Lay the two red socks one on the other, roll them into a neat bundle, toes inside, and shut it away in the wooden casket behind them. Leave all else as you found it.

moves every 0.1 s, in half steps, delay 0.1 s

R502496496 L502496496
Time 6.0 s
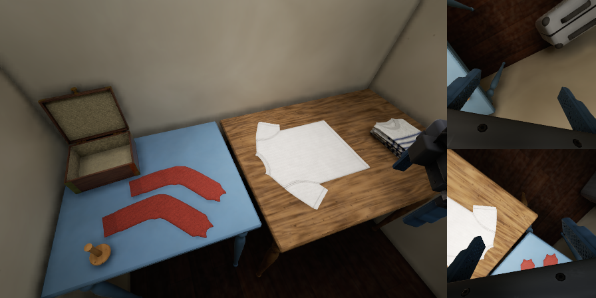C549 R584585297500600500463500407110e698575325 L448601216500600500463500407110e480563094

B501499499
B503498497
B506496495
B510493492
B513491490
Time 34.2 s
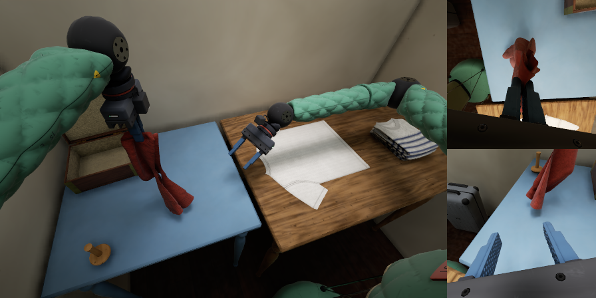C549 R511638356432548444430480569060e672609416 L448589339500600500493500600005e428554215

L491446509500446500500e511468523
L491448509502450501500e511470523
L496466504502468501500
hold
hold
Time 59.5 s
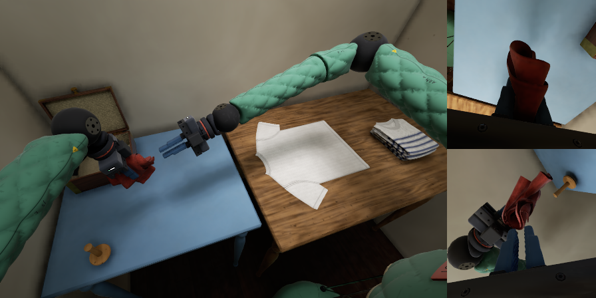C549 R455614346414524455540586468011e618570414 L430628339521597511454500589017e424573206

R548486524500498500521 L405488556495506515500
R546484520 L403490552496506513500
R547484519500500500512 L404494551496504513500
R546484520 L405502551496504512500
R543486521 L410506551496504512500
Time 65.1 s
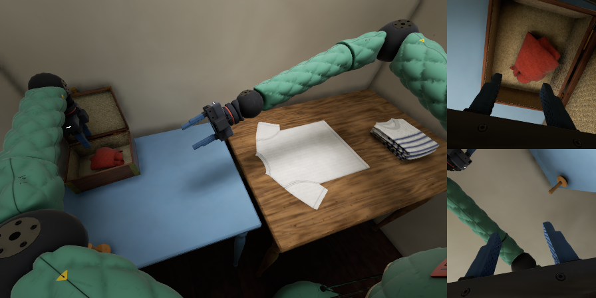C549 R473609357414524455540586468060e637563417 L375636379501600500462500593055e438575266

hold
hold
hold
hold
hold
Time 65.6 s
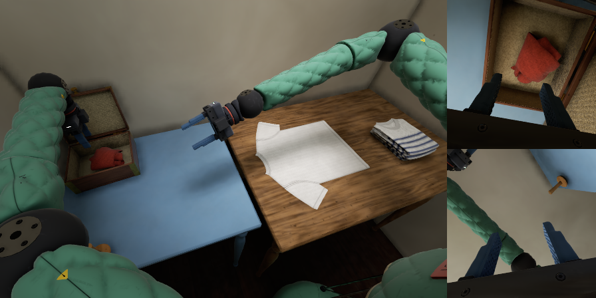C549 R473609356414524455540586468060e637563417 L375636379501600500462500593055e438575267

hold
hold
hold
hold
hold
hold
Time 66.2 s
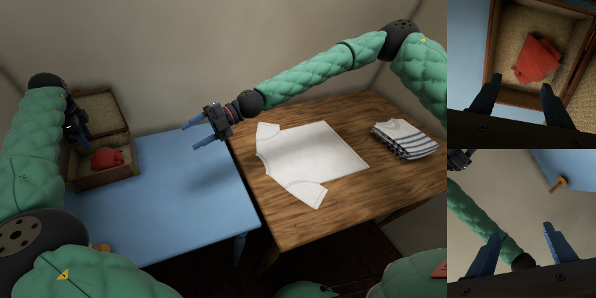C549 R473609356414524455540586468060e637563417 L375636379500600500462500593055e438575267

hold
L496476513505522513500
L487458527510544525500
L486450533511550528500
L484450532511550528497
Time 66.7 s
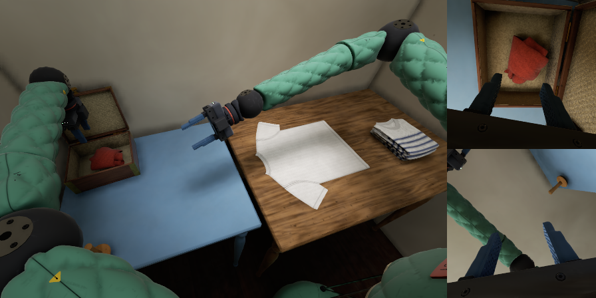C549 R473609356414524455540586468060e637563417 L372631383489599506483492598055e438572266

L485450535513550529500
L485452535513550529500
L487450536513552529500
L489448535513550529500
L488448534513550529500
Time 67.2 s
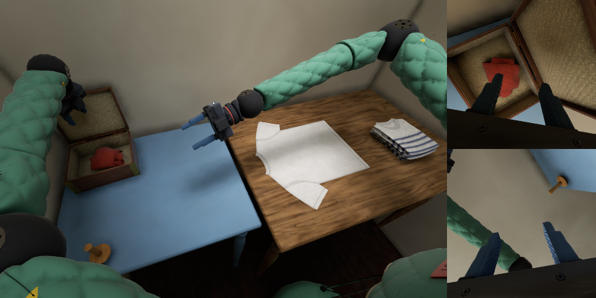C549 R473609356414524455540586468060e637563417 L368619392473593524529484594052e437567262

L489450535514550527497
L491450536514550527500
L490450538513550529500e510514521
L491452536513548529500
L492454534512546526500
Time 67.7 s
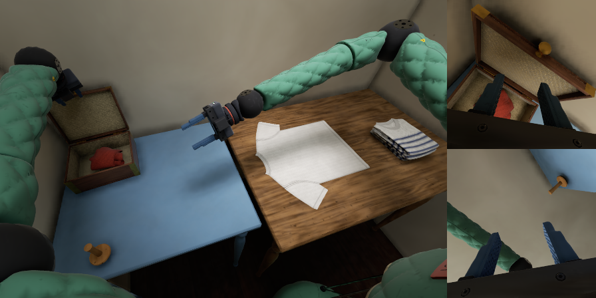C549 R473609356414524455540586468060e637563417 L364606402467581549573488568049e435566258

L492466534511542523500
L493480537509532518495
L492502539505520512500
L492520539504510506496
L492528534501504503500
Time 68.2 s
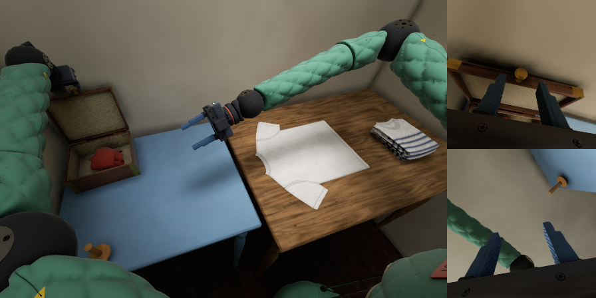C549 R473609356414524455540586468060e637563417 L361601413473570566592499539044e437571265

L492528530499500502495
L498518517
L503502504502500501495
L505492494
L507492495500500500495
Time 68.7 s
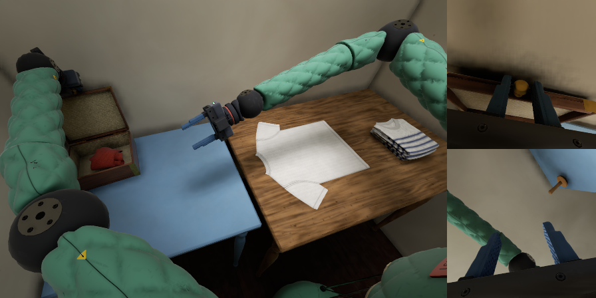C549 R473609356414524455540586468060e637563417 L358607420474570567593500537030e443575275

hold
L505496498500500500495
hold
L506496496500500500495
hold
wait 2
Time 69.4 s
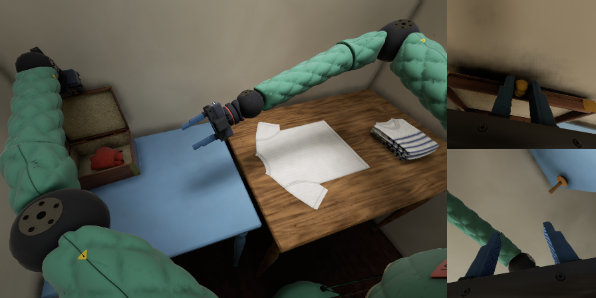C549 R473609356414524455540586468060e637563417 L358607420474570566593500537022e443575276

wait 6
L507494495
L513492478502498501500
L521490457504498502500
L527490431504500502500
L534494414504500502500
L538504405504500502500
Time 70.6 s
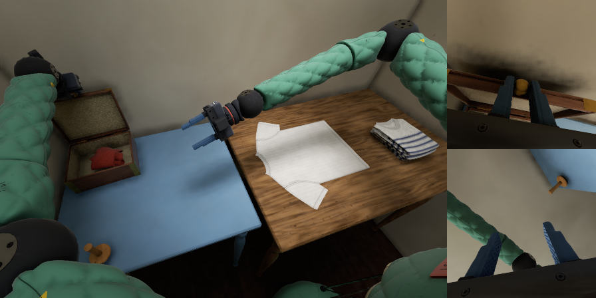C549 R473609356414524455540586468060e637563417 L361606414472568568593500538022e435574259

L540512406504500502500
L539524408504500502500e476512404
L540534410504500502500e482514411
L537542416504502502500e487526418
L534550421505502503500e491530424
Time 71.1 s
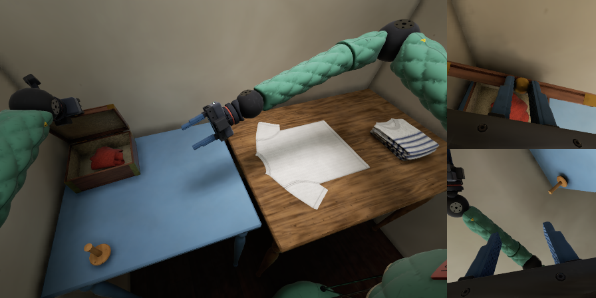C549 R473609356414524455540586468060e638563417 L372611387471564571593500538022e425574225

L532558426505500503500
L529568432504500502500
L527574440504500502500
L524582447504500504500
L521588457505500503500e501540476
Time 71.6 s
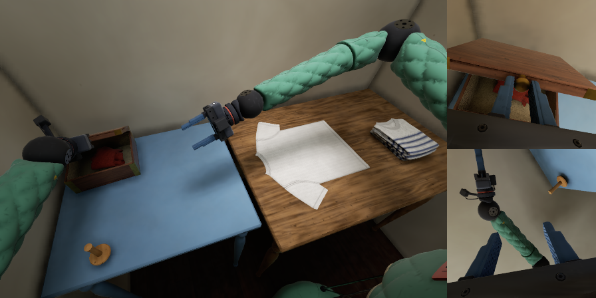C549 R473609356414524455540586468060e637563417 L379626369470560575593499537022e424582202

L518592464504500502500
L513582473504500502500
L508564484504500502500
L506544492
L505530494501498503500
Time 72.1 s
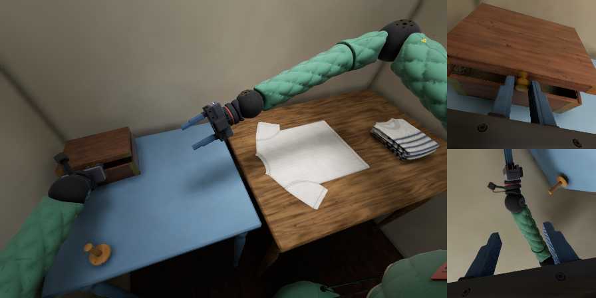C549 R473609356414524455540586468060e638563417 L383649359470556577593499537022e425592194

L504516496
L504508497502500501500
L503502499
L503502499e498502521
L503502499e498500521
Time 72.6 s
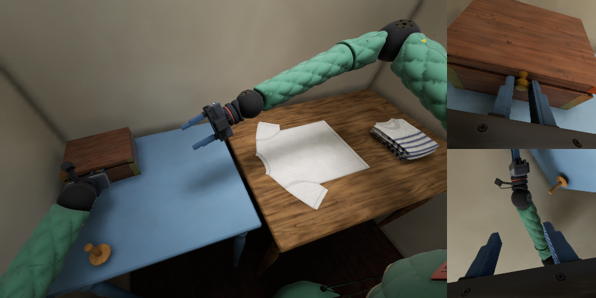C549 R473609356414524455540586468060e638563417 L383656358469554578593500537022e425596193

L503502499e498502521
L503504499
L503504499
L503504499
L503502499499500502533
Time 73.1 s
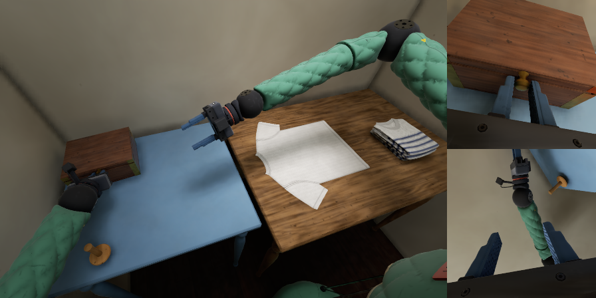C549 R473609356414524455540586468060e637563417 L383658358469554578593499537022e425596194

L504502497
hold
L505496498
L507490495
L514470476
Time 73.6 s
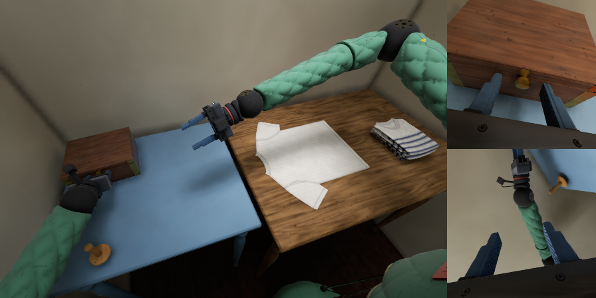C549 R473609356414524455540586468060e637563417 L383659357469554578593500537055e425597193

L523446453
L525434441
L527434442e506470452
L527432442
L527436446500500500500
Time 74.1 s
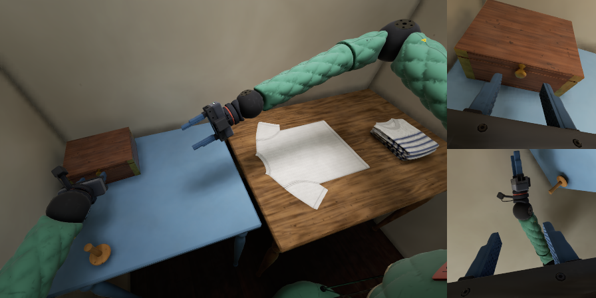C549 R473609356414524455540586468060e638563417 L387648347468554578593500537055e427592180

L519456465
hold
hold
hold
L503496499
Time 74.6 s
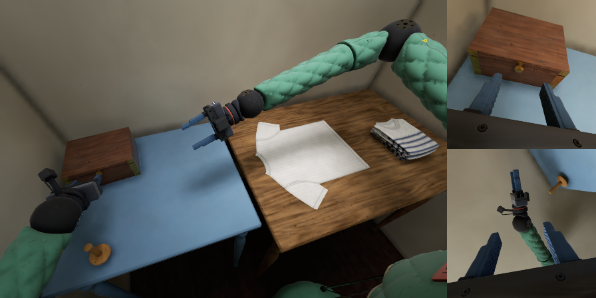C549 R473609356414524455540586468060e638563417 L391638338468554578593500537055e428589171

hold
L504494497
L504494497
hold
L502496501
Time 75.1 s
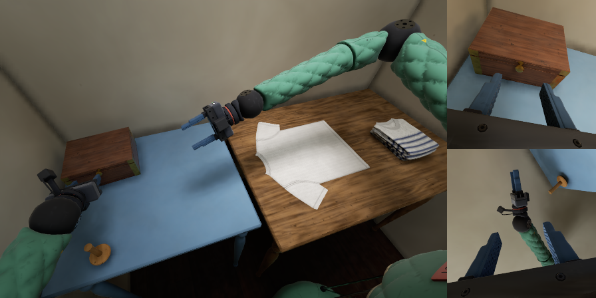C549 R473609356414524455540586468060e637563417 L391638338468554578593500537055e429589171

hold
hold
hold
hold
hold
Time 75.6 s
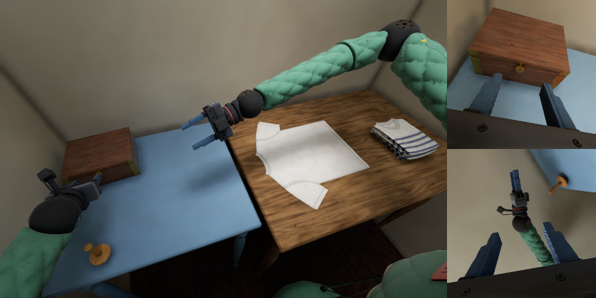C549 R473609356414524455540586468060e637563417 L391638338468554578593500537055e429589171

hold
hold
hold
hold
hold
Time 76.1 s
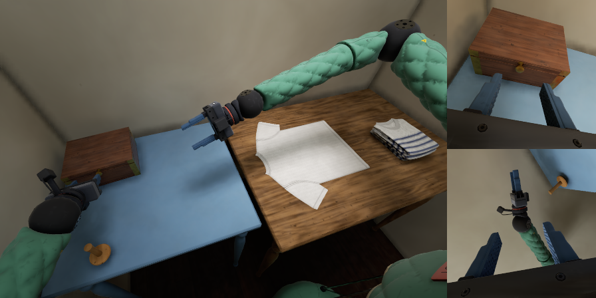C549 R473609356414524455540586468060e638563417 L391638338468554578593500537055e429589171

done
